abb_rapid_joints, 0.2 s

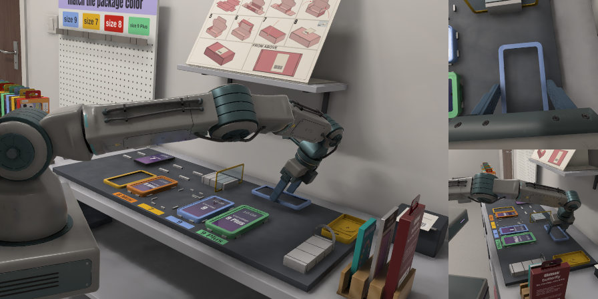R joints 19 76 55 48 -28 78 -99, 722 82 809, -17 40 -90, 92 38 0, 80. Torso joints 453. Base. Camera 15 -801 1223, 48 84 -26, 88 -47 9
MoveAbsJ [19.1,75.7,54.6,47.5,-28.2,78.4,-99.3], vmax, fine, tool0;
g_MoveTo 79.8;
Set_torso [453.4];
Set_base [0.0,0.0,0.0];

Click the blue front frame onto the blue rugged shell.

MoveAbsJ [26.0,68.7,54.3,65.2,-26.0,66.3,-87.3], vmax, fine, tool0;
g_MoveTo 77.0;
